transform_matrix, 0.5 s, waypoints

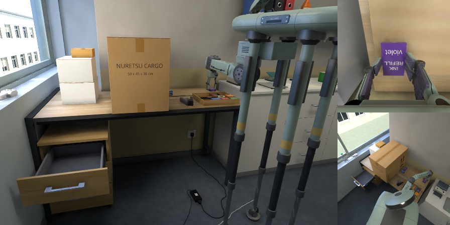R 838 -332 787, 1 0 -100, 30 95 0, 57. Base. Camera -552 1018 1194, 79 -51 -33, -53 -85 2
matrix: -0.953 0.304 0.008 0.838 0.304 0.953 -0.002 -0.332 -0.009 0.000 -1.000 0.787; gripper: 0.057
base: 0.000 0.000 0.000

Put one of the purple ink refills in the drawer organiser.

matrix: -0.953 0.304 0.008 0.818 0.304 0.953 -0.002 -0.325 -0.009 0.001 -1.000 0.835; gripper: 0.051
